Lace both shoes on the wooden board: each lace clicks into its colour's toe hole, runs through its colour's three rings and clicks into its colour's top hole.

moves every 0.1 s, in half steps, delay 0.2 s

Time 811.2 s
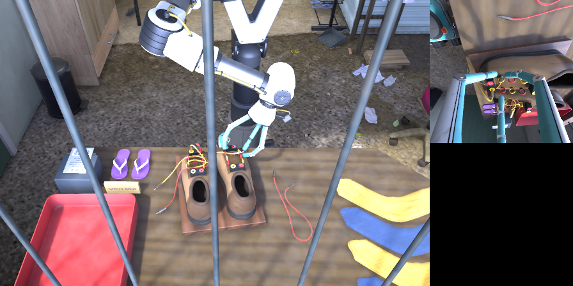C546 R520729465466593491455475414051t500481699i513509698m448530700e464624476

Rt500503500
Ri499499500
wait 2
R496496500498510493500
R491496501498516489500
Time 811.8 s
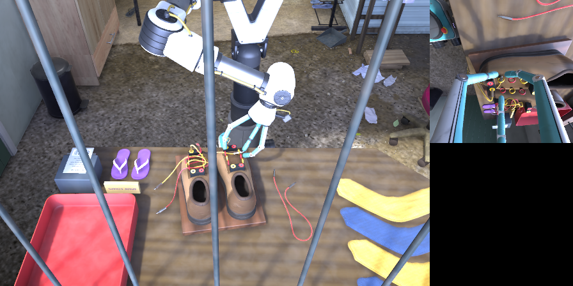C546 R520729465466593491455475414048t500485699i513508699m448530700e464624476

R491496501498516489500
hold
R499496502
hold
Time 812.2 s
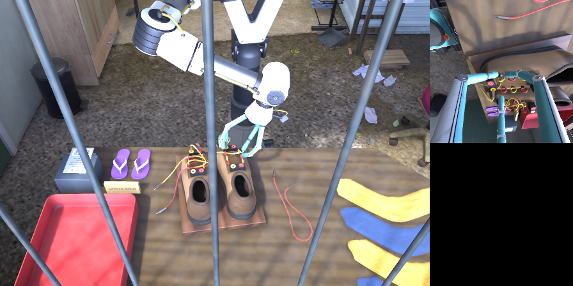C546 R518729465470595493447477418048t500485699i513508699m448530700e459624477

hold
R501498503
Rt500507500i492495500
hold
Ri494496500
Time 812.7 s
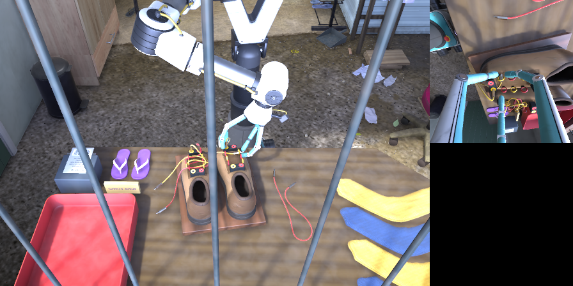C546 R518729465470595493447477418047t500485699i513508699m448530700e459624477

hold
Ri498498500
Rt500502500i497497499
Ri496496499
